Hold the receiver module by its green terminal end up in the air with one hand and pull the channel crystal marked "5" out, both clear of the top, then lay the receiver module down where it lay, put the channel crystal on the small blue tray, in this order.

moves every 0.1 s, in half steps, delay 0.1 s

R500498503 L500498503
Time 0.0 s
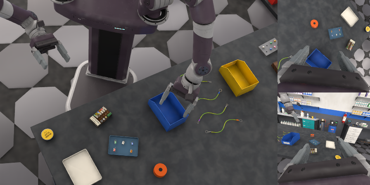C561 R456824451557508419424468443094e395759481 L571828408472590466410488543094e570716460

R501500496503504503500 L496500505
R499502486508508506500 L491504505500502500500
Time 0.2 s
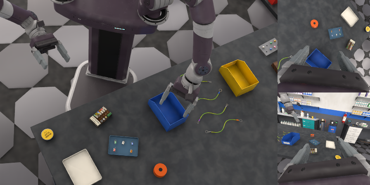C561 R456824450556509418424468444094e395758481 L571828408472590466410488543094e570716460

R499504473514514509500 L482508509501504498500
R497506462520520514460 L473512511500504497486
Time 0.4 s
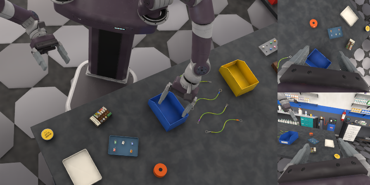C561 R455824448554513417423468445094e396757479 L569829408472590467411488544094e570717459

R498508458523522519460 L466516514501504496500
R498508458524522522460 L462516515503506497500
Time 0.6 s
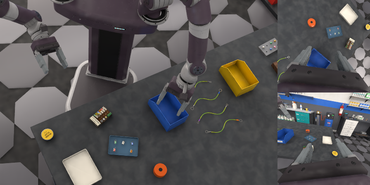C561 R455825442544525414420468450054e406750470 L565831410473591468411490545080e567717459

R499508460525520523476 L461518517503506497500
R499506463525518523500 L461518517500506497500
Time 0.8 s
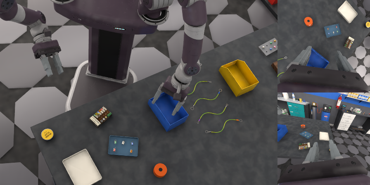C561 R455827437535537414419466452030e417744463 L560833411474592469412491547080e564718459

R501506464525514526500e614426471 L461518517500506497500
R502508466525512526500e610424494 L461516517501506496500e488506498
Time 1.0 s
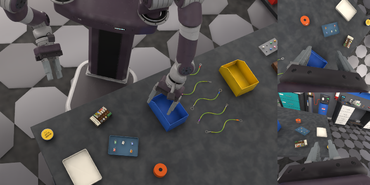C561 R455827434529545416420464453030e422740461 L557835412474592470413492549080e563719459

R501508467527510527500e601426512 L461516517503506497500
R501506467527506527500e586432518 L461516517503506497500
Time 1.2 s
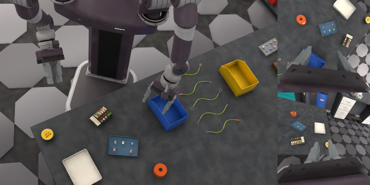C561 R455829430521555419422460452030e434732460 L552837414475592471414493551080e560720459

R502506468527502527500 L460518514500506497500
R504506473528500525500 L460518514500506497500
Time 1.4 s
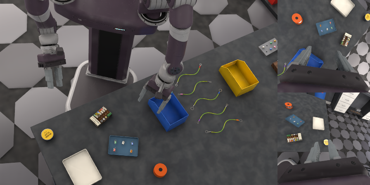C561 R455830426514565425425458449030e443725462 L548839415476593472415494552080e557721459

R506508474530496527500 L459516516503506497500
R507508475531492525500 L459516518503506497500
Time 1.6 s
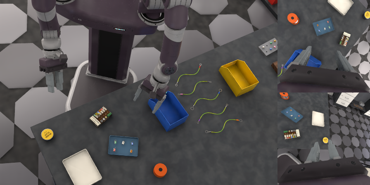C561 R456831422506576435431456442030e452718464 L542842417476594474417495555080e553723459

R509506479529488521500 L461518517500506497500
R511506480529484518500 L460518514500508497500
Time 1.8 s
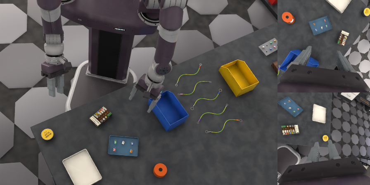C561 R457832420502583444438457434030e455716465 L538844419477594474418496557080e550725460

R511506483529480515500 L462516515503508497500
R513508484528478513500 L461516517503506497500
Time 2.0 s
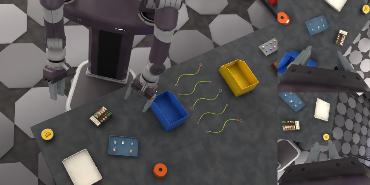C561 R458833418501587451443460428030e456715465 L535846420478594475419496559080e549726460

R514508489528476510500 L459518516501506498500
R516506493526476509500 L459516516500506497500
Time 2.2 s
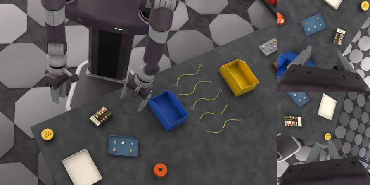C561 R459834416501592461451466419030e458715464 L530848421478595477420497560080e545727460

R517506495524474509500e510508478 L459516516500506497500
R518508499522472508500e512510476 L462516515503506497500
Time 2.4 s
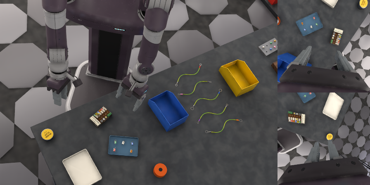C561 R461834415501595470461473412030e458716463 L526850423479595477422498562080e542729461

R523510500522470502500 L462518515503506497500
R526508503521470494500 L461520517500506497500
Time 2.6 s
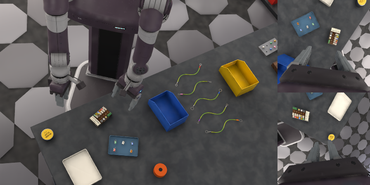C561 R463835415502598479471480406030e460717460 L521852424480596479423498564080e539731461

R523506506517470485500 L460516514500506497500
R522504508512472479500 L462514515501506498500
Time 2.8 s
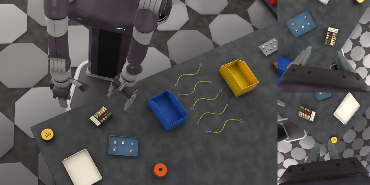C561 R466836415507599487482488402030e460719459 L517854426481596479424499565080e536733462

R523504506511476473500 L466514514501506498500
R523504506510478469500 L473512511501504498500
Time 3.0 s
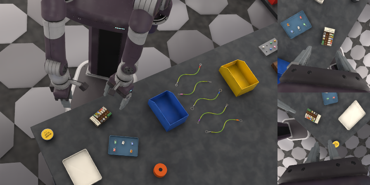C561 R469837416517598492491494401030e458721457 L513856427482596480426500567080e533735462

R522504508508480468500 L480516509501504498500
R521502509506482467500 L488524506
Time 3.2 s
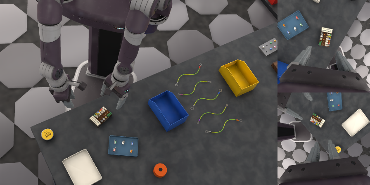C561 R471838416529596498499498400030e456723455 L510858428482597481427500568080e531736462

R521502512506484467500 L496534505
R520500511505484468500 L500542503
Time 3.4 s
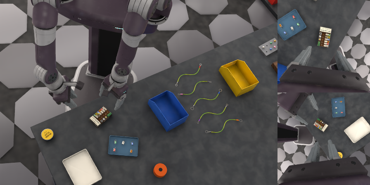C561 R475838417543590504507501400030e452728453 L509862428482597482427500569080e529741461

R517500511504488470500 L502544501
R512500510502490476500 L500538500
